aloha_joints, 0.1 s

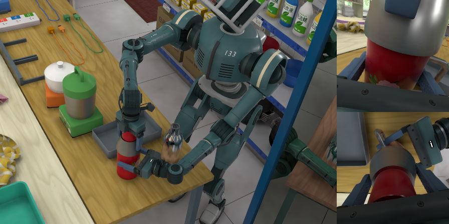R joints 93 7 -90 51 92 -92 49, 588 -47 184, 0 1 -100, 8 100 1, 87. L joints 37 -13 7 54 70 -77 91, 590 -53 92, 21 -97 -9, -98 -21 0, 89. Torso joints 365. Base. Camera 1464 684 1384, -62 -41 -67, -62 78 10
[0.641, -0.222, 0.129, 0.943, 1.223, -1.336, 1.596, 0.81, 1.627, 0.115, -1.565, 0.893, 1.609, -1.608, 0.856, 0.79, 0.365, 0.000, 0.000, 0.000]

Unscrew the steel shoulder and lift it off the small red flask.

[0.642, -0.222, 0.128, 0.942, 1.224, -1.340, 1.592, 0.73, 1.620, 0.111, -1.547, 0.890, 1.583, -1.620, 0.361, 0.68, 0.365, 0.000, 0.000, 0.000]
